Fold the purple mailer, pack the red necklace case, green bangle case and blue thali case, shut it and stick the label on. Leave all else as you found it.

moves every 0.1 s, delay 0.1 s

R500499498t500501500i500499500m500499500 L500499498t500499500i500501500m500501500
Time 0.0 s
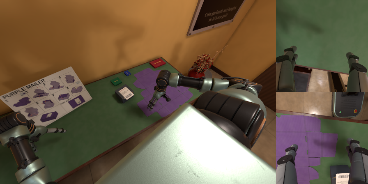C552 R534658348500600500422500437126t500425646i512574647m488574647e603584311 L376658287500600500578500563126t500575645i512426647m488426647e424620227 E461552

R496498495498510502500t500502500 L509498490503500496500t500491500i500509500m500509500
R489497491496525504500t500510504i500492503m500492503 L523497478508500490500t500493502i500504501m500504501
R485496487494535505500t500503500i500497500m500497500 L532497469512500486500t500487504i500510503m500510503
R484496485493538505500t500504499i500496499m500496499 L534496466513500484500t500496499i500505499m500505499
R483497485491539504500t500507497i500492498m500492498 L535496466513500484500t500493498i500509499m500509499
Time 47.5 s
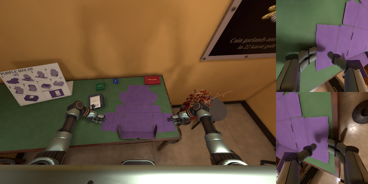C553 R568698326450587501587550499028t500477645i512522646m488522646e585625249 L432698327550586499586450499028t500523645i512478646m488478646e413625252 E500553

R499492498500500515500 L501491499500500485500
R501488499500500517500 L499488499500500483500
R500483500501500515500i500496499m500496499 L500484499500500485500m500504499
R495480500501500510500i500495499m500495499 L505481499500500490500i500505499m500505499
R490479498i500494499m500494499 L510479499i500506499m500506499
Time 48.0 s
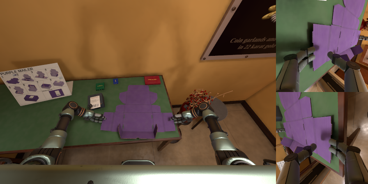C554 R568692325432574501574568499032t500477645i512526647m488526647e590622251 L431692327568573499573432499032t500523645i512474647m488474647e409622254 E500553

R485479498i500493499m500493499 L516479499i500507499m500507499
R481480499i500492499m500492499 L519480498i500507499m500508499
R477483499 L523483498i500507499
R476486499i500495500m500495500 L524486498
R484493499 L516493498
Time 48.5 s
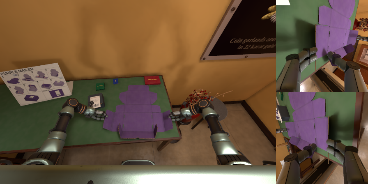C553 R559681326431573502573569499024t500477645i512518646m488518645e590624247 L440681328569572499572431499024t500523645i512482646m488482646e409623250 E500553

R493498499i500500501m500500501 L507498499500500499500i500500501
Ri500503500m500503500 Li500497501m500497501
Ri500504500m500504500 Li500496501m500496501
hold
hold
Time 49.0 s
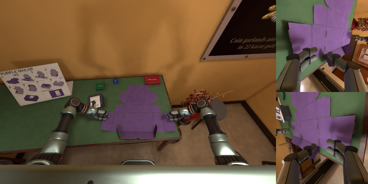C553 R557680326431572501572569499027t500477645i512521646m488521646e589624247 L442680327570572499572430499027t500523645i512479647m488479647e410624250 E500553

hold
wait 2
R522505498500500498500 L478505499500500502500
R539509500500500495500 L462510502500500504500
R522502514500500492500 L479502514501500508500
R494494528500500489500 L506493527501500511500
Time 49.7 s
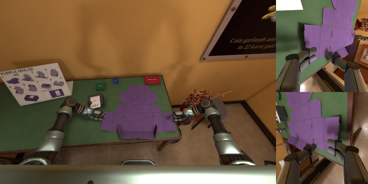C553 R567683328436576501576564499028t500477645i512522646m488522646e592622250 L432683330565576499576435499028t500523645i512478647m488478647e407622254 E500553

R478492535500500488500 L521492534500500512500
R475495536500500489500 L525495536500500511500
R475501533500500492500 L526502533500500509500
R474507531500500494500 L527507530500500507500
R474510529500500494500 L527509528500500505500
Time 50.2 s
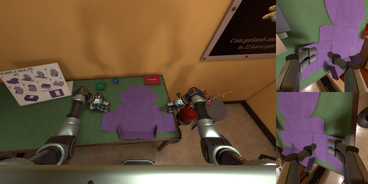C554 R555683346449586500586551499028t500477645i512522646m488522646e576621267 L445683348551586499586449499028t500523645i512478647m488478647e423621269 E500553

R476509527501500495500 L525508527501500505500
R484505517501500497500 L516505517
L506501505
R500498498
hold
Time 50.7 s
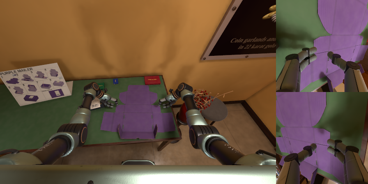C554 R549686353453588501588547499028t500477645i512522646m488522646e569618274 L452686355547588499588453498028t500523645i512478647m488478647e430617277 E500553

hold
hold
R514493483500501504500 L484493484500500496500
R529486466500501507500 L469486467500500492500
R536485455500500509500 L463485456500500491500
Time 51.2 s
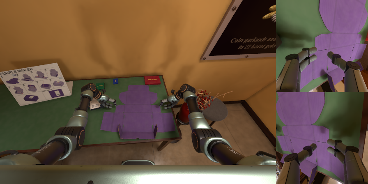C554 R554683346449586501586551498028t500477645i512522646m488522646e575621266 L445683348552586500586448499028t500523645i512478647m488478647e423620269 E500553

R536489453500499511500 L463489454500500490500
R534501454500499512500 L464501455500500489500
R531512460500500511500 L467513460499501488500
R522522473500500510500 L477523473499501490500
R512527485500500508500 L488527485500500492500
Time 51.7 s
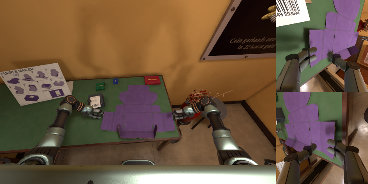C553 R570686327434575502575566499028t500477645i512522646m488522646e594621251 L429686329567574499574433498028t500523645i512478647m488478647e406621255 E500553

R503522494 L498522494
R498513498500500501500 L502513498
R497505498 L502504498
L501500498
L500499498500500500500
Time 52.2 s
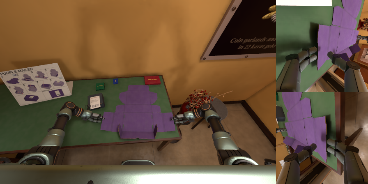C554 R570692325431572501572569499028t500477645i512522646m488522646e592621252 L429692327570572499572430498028t500523645i512478647m488478647e407621256 E500553

hold
hold
hold
hold
R494499499 L506499499
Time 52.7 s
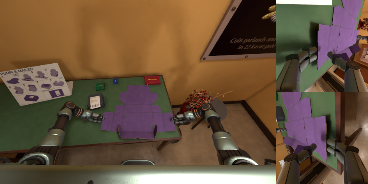C553 R570692325431572501572569499028t500477645i512522646m488522646e592621252 L429692327570572499572430499028t500523645i512478647m488478647e407621256 E500553

R489497500 L511497499
R488490499 L512490499
R489482499 L512482499
R485479499 L515479499
R482480499 L518480499
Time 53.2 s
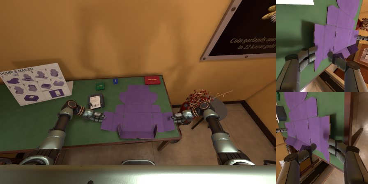C553 R566687325431573502573569499029t500477645i512523646m488523646e591622250 L433687328569572499572431498029t500523645i512477647m488477647e408622254 E500553

R480483499 L521483499
R478486499m500499501 L523485499i500502499
R477489499i500499501 L523489499m500501500
R478493499 L522493499i500501500
R480495500 L521495499
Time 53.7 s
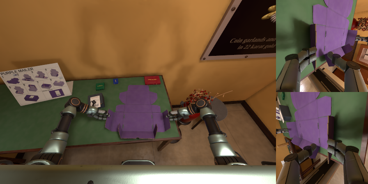C553 R555679325431573502573569499027t500477645i512521646m488521646e588624246 L443679328569572499572431499027t500523645i512479646m488479646e410624250 E500553

R482497499 L517497499
R489498499 L511498499i500499500
R496499499
Ri500501500m500501500
Lm500499500
R502500499 L498500499
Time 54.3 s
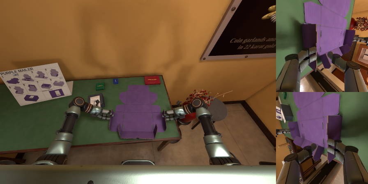C553 R550678325431572501572569499027t500477645i512521647m488522647e584626246 L449678327569572499572430499028t500523645i512478646m488479646e414626249 E500553

R515502499 L485502499
R530505499 L470505499
R541510499500500499500 L458510499500500502500
R543513501500500496500 L457512502500500504500
R521504514500500492500 L480504515500500508500
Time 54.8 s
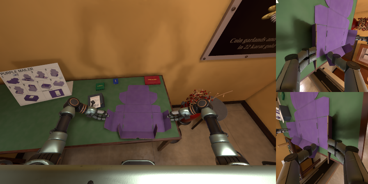C553 R561681325431573501573569499028t500477645i512522647m488522647e591623247 L438681327569573499573431499028t500523645i512478646m488478646e408623250 E500553

R494493528500500489500 L507494528500500511500
R479491535500500488500 L522491534501500512500
R476495535500500489500 L525495534501500511500
R475502533500500491500 L525502532500500509500
R474507530500500493500 L527507531500500507500
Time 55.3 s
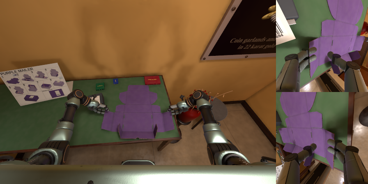C554 R561681339445584501584555499028t500477645i512522647m488522647e583623259 L439681341555583499583445498028t500523645i512478646m488478646e416622262 E500553

R473510530500500495500 L528509530500500505500
R475510528501500495500 L526509527501500505500
R483505517 L516505517
R494501505
L500498498
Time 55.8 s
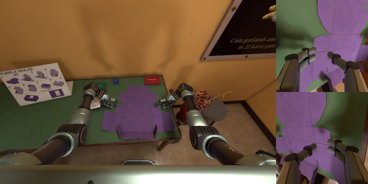C554 R548686353453588501588547499028t500477645i512522647m488522647e569618274 L451686355547588499588453498028t500523645i512478646m488478646e430617277 E500553

hold
hold
R500499499
R500499498 L500499499 B501500500
R500499495 L500499495 B504501499
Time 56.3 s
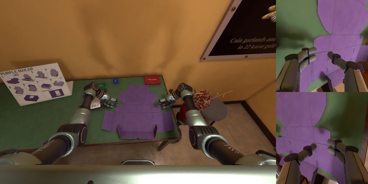C554 R548686354453588501588547499028t500477645i512522647m488522647e569619275 L451686355547588500588453498028t500523645i512478646m488478646e430617278 E500553

R500499492 L500499490500499500500 B507502498
R500499490 L500500488 B510502498
R500499489500499500500 L499500487 B512502498
R500499490 L500499487 B512502497
R500500491 L500499490 B509502497
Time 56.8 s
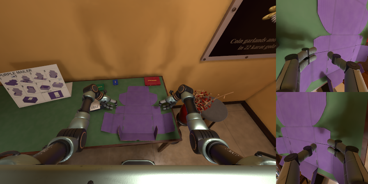C553 R548685349453588501588547500028t500477645i512522647m488522647e570621270 L451685350547588500588453499028t500523645i512478646m488478646e429621272 E500553

R500499493 L500499492 B506502498
L500498494500499500500
hold
L500499499500500500500
hold
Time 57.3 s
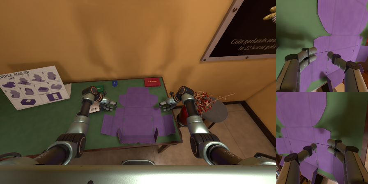C554 R548686347453588501588547500028t500477645i512522647m488522647e570622267 L452685348547588500588453500028t500523645i512478646m488478646e429622268 E500553

hold
hold
hold
hold
hold
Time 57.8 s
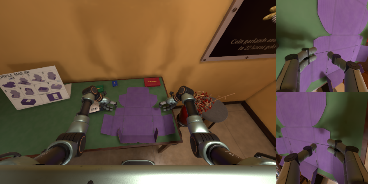C554 R548686347453588501588547500028t500477645i512522647m488522647e570622268 L451686348547588500588453499028t500523645i512478646m488478646e429622269 E500553

hold
R499511500500500499500 L501511499500500501500
R498523500500500498500 L502523499500500502500
R497525500500499498500 L503526499500500503500
R497522500500500498500 L503522499
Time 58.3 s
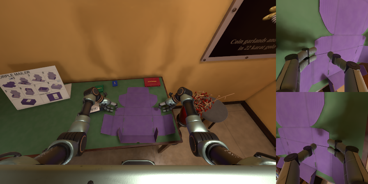C553 R548692348455589500589545500028t500477645i512522647m488522647e568621270 L452692348546589500589454500028t500523645i512478646m488478646e431621271 E500553

R498515500 L503515499500500502500
R497509498500500499500 L503508499
L502503499
hold
hold
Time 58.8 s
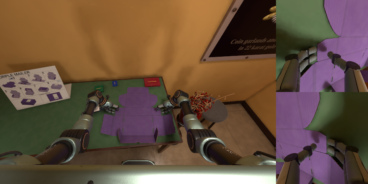C553 R547698348456590500590544500028t500477645i512522647m488522647e567620272 L453698348543590500590457500028t500523645i512478646m488478646e432621273 E500553

R494501499 L506500499i500500501
R490500499500500501500i500501500 L510499499500500499500
R493495498500500505500 L507494499500500495500
R497490498500500510500 L502489499500500490500m500500501
R498485499500500512500 L502486499500500488500m500502500
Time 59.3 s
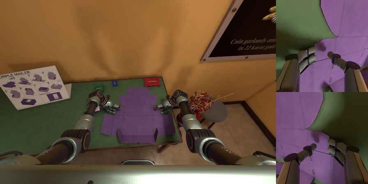C553 R545697348453588500588547500030t500477645i512524647m488524647e567620272 L455697348547588500588453500031t500523645i512475647m488476647e432621273 E500553

R496481499500500511500m500497499 L503483499500500489500i500504499m500503500
R492480499500500510500i500495499m500495499 L507480498500500490500m500505499
R488479498500500511500i500494499m500494499 L511478498500500490500i500506498m500506499
R483479498500500510500i500492499m500492498 L516480498500500490500i500508498m500508499
R478481498500500509500i500491498m500491498 L521482498500500491500i500509498m500508499
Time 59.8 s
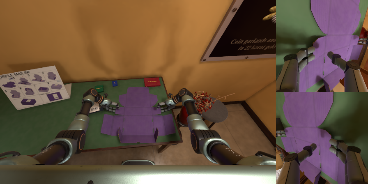C553 R544688348440580501580560500033t500477645i512527647m488528647e571620271 L457688348560580500580440500033t500523645i512473648m488474647e428621272 E500553

R472485498i500492498m500491498 L527485499500500493500m500507499
R469490499499500504500i500495500m500495500 L530490499
R468494499i500500501 L532494499m500499501
R468498498i500503502m500503502 L532498499i500497502m500496502
R469505498i500506502m500505502 L531505499i500495502m500494502
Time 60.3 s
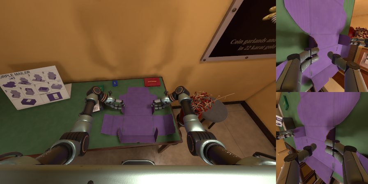C553 R531680348433575500575567499021t500477645i512515644m488515644e566622270 L469680349567575500575433500021t500523645i512485645m488485645e433622270 E500553

R472512498i500507502m500506502 L528512499i500494502m500493502
R475518498i500508503m500507503 L524518498i500493502m500492502
R479518499i500504501m500506502 L520519499i500495501m500495501
R486520499 L514521499i500496501
R493518499m500502500 L508518499i500498500
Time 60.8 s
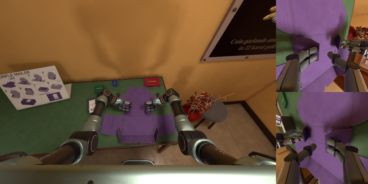C554 R516688348433574500574567499028t500477645i512522647m488522647e556621272 L484688348567574500574433500028t500523645i512478647m488478647e443621272 E500553

R507498499 L493498499
R521477499 L479477499m500499500
R532476498 L468476498i500501500m500500499
R535488498500499499500t500501500i500499500m500500499 L465488498499500501500i500501500m500501500
R529502501496497493500m500499500 L471502501495503508500t500497499i500503499m500504499
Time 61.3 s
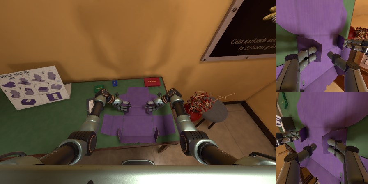C554 R522685348433574501574567499028t500477645i512522647m488523647e560622270 L478685348567574500574433499029t500523645i512477647m488477647e439622270 E500553

R520512505492495485500m500499500 L480512505492505515500t500494499i500505499m500506499
R514516507490493482500t500503499i500497499m500496499 L486516507491506518500t500499501i500501500m500501500
R513515506491493482500t500504500i500495500m500496500 L487515506491506517500t500497500i500503500m500502500
R508508502495496488500t500504500i500495500m500495500 L492508502494505511500t500499501
Rt500503500i500495500m500496500 L496501498498502505500t500496500i500504500m500504500
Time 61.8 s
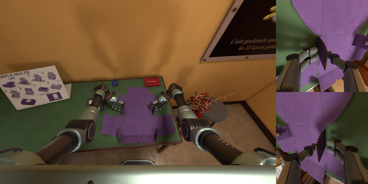C554 R534691350453587485588548499023t500480645i512520646m488520646e560613283 L466691350547587485588452501022t500520645i512480646m488481646e439614283 E500553

R500498496500500499500t500504500i500495500m500495500 Lt500496500i500504500
Rt500504500i500495500m500495500 Lt500496500i500504500m500504500
Ri500495500m500495500 Lt500496500i500504500m500504500
Rt500504500i500495500m500495500 Lt500496500i500504500
Rt500504500i500495500m500495500 Lt500496500i500504500m500504500
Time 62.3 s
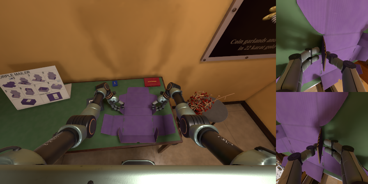C553 R535692350457589483590544500010t500485645i512512647m488513647e559612285 L465692350543589482590456500011t500514645i512486646m488486646e439612286 E500553

R500499499t500504500i500495500m500495500 Lt500496500i500504500m500504500
Rt500504500i500495500m500495500 Lt500496500i500504500
Rt500504501i500496500m500495500 Lt500496500i500504500m500504500
Rt500504498i500495498m500496498 Lt500496500i500504500m500504500
Rt500515492i500487493m500488494 Lt500501500i500499500m500504500
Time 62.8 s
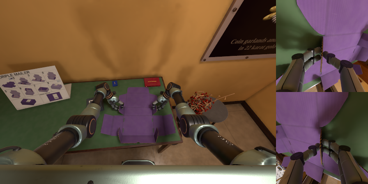C554 R535692350457589483590544500001t500489646i512507647m488507647e559611285 L465692350543589482590456500001t500509645i512491647m488490646e439612285 E500553

Rt500525484i500479488m500480489 Lt500493497i500505498m500504498
Rt500528482i500477487m500479488 Lt500481490i500514493m500512494
Rt500528482i500477487m500478488 Lt500472482i500522489m500520489
Rt500527483 Lt500472481i500523488m500522488
hold
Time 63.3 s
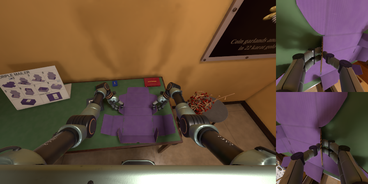C554 R535692350457589483590544500000t500492644i512505646m488505646e559611285 L465692350543589482590456500000t500506644i512493646m488492646e439612285 E500553

Lt500473483i500523488
hold
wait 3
R499498498 L501498497
hold
hold
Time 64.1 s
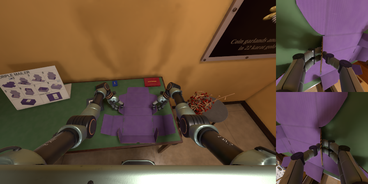C554 R535692350457589483590544500000t500492644i512505646m488505646e559612285 L465691350543589483590456500000t500506644i512493646m488493646e440612285 E500553

hold
R500496496506500500500 L500497496506500500500
R500494493512500500500 L500495493512500500500
R500494488515500501500 L500494488515500500500
R499494488517500501500 L500494488517500500500
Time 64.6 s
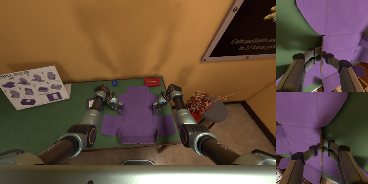C554 R535690348457590495590543506000t500492644i512505646m488505646e559621272 L465690348543590495590457494000t500506644i512492646m488493645e439621272 E500553

R500497488518500500500 L501497488518500499500
R500498489518500500500 L501498489518500499500
R500498490518500501500 L500499489518500500500
R500498489519500501500i500476486m500480489 L500499489519500500500t500474483i500524486
R499498488519500500500 L500499488519500500500
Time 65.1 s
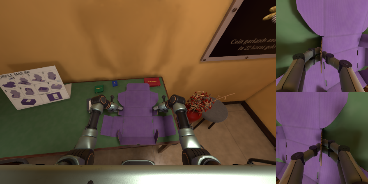C554 R535689343457587525590539520000t500492644i512506647m488504645e560629249 L465689343543587524590461480000t500506644i512492647m488493645e439630249 E500553

R499498487519500500500 L500499487519500500500
R499499487519500501500 L500499487519500500500
R500500488519500501500 L500501488519500500500
R500502488518500501500 L501502488519500499500
R499503488518500500500 L501503488519500499500
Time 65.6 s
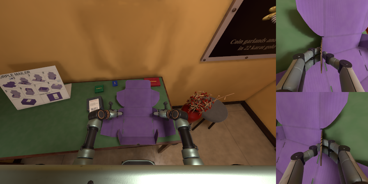C553 R535688339457575550590531531000t500492644i512506647m488504645e560631233 L465688339543575550590469469000t500506644i512492646m488493645e439631233 E500553

R499504487519500500500 L501505488519500500500
R499505487519500501500i500475485m500481490 L501506488519500500500
R499506488518500501500 L501506488518500500500
R499507489518500500500 L501507489518500500500
R499507491517500500500 L501507491518500500500
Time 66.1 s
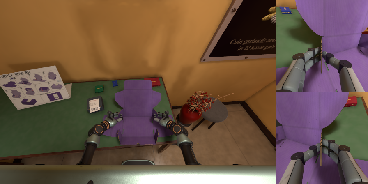C553 R535688334457554572590519539000t500492644i512506647m488504645e560630218 L465688334544554572590481460000t500506644i512492646m488493645e439630219 E500553

R499507492515500500500 L500507492516500500500i500525486m500520490
R499507493514500500500 L500507494514500500500
R500506496510500500500 L500506497509500500500
L500504500504500500500
hold
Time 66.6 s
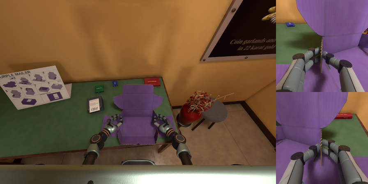C553 R535690331458535583590509542000t500492644i512506646m488505645e559629214 L465690331543536583590491457000t500506644i512492646m488493645e439629214 E500553

hold
L502502501t500476485i500523487m500518491
L503502500t500489494i500511495m500508496
L506502499t500501500i500499500m500500501
L508502499t500502500i500498500m500498500
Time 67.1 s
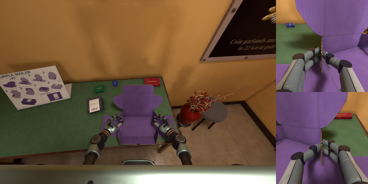C553 R535690330458535583590509542000t500492644i512506646m488505645e559629214 L466690330543535583590491457000t500508645i512492646m488493645e440629214 E500553

L509502498t500502500i500497500m500497500
Ri500475485m500482491 L508501498t500503500i500497500m500496500
L508500497t500508500i500493500m500491501
L506498494t500506500i500495500m500495501
L498492483499503501500t500507501i500494500m500494501
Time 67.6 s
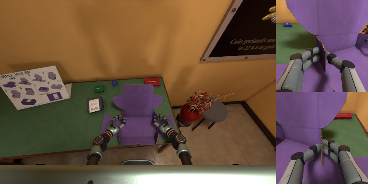C553 R535690330458535583590509542000t500492644i512506646m488505645e559629213 L470690328544535583590491457011t500514645i512485647m488486646e443628212 E500553

L490485473498507502500
L491481476498516503500t500507500i500495500m500494500
L498481485497525503500t500504500i500497500m500496500
L503482492498531502500t500508500i500493500m500492500
L506484495500533499500t500503500i500496500m500496500
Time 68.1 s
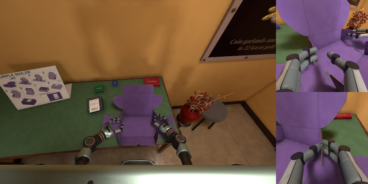C553 R535690331458535583590509542000t500492644i512506646m488505645e559629214 L468682317563541566574493434025t500522645i512479647m488480646e433626206 E500553

L507484496503533496500t500508500i500491500m500491500
Ri500474484 L507484495506532493500t500503500i500497500m500496500
L507484495509530489500t500509500i500491500m500491500
L507484496511528485500t500503500i500497500m500497500
L507484496512525482500t500510500i500490500m500491500
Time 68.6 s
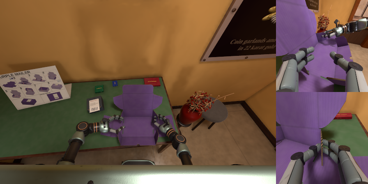C553 R535690330458536583590509542000t500492644i512506646m488505645e559629213 L473673313593527523525496403044t500531646i512470647m488470647e421628223 E500553

L507485496512522481500t500507500m500493500
L505491497508513487500
L503497499503505495500
L501499499
L500499499500500500500
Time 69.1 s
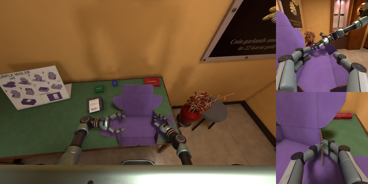C553 R535690330458536583590509542000t500492644i512506646m488505645e559629213 L475668311600503500500507400059t500539646i512462647m488463647e423629240 E500553

Lt500501500m500499500
Lt500510501i500490501m500489501
Lt500532498i500470498m500468498
Lt500550488i500448489m500453491
Lt500549482i500448483m500447482
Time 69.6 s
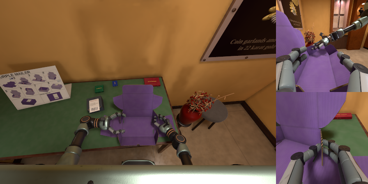C553 R535690330458536583590509542000t500492644i512506646m488505645e559629213 L475668311600503501500507400116t500568644i512434646m488435646e423629240 E500553

Lt500533483i500466485m500463483
Lt500517489i500483489
Lt500508493i500493494
Lm500498498
hold
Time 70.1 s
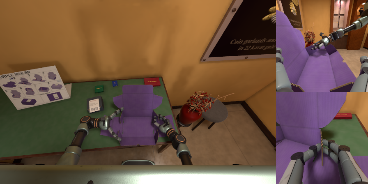C553 R535690330458536583590509542000t500492644i512506646m488505645e559629213 L475668311600503501500507400126t500601626i512398629m488398629e423629240 E500553

Ri500473483m500482492
R500502500 L502499500 B500501500
R502502500 L504499500 B500503500
R505502500 L505500500 B500506500
R506502500 L507500500 B500508500
